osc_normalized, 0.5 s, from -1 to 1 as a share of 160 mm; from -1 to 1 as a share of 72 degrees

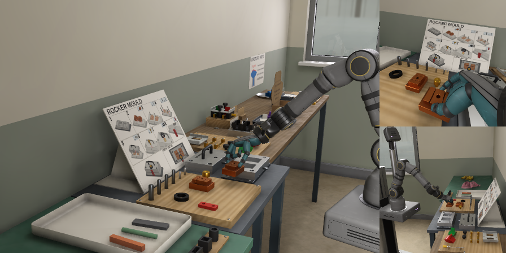R 508 143 69, -3 59 -81, 100 5 0, 18, tips 12 18 104, 14 60 105, 5 37 54. Base. Camera -260 1368 557, 60 -76 -25, -78 -62 2

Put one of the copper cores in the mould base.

[0.077, -0.303, 0.050, -0.006, 0.029, -0.283, 0.93, 0.000, 0.000, 0.000, 0.000, 0.000, 0.000, 0.000, 0.006, -0.006, 0.000, 0.000, 0.000]
